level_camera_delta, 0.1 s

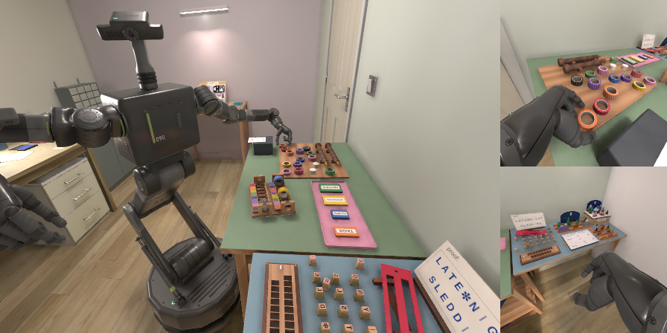R -359 262 302, 39 88 27, 57 0 -82, 21, tips 15 21 125, 15 71 125, 6 43 75, -10 40 66, -21 39 60. L 168 518 1268, -24 73 -64, -93 1 36, 35, tips 15 -13 125, 15 -81 126, 6 -44 74, -10 -40 66, -21 -39 60. Base. Camera 547, -3 46 89, 100 6 0

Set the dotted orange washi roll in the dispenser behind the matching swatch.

R500500500500500500499t500500500i500500500m500500500r500500500l500500500 L500504500501500500500t500501500i500499500m500500500r500500500l500500500 B500500500
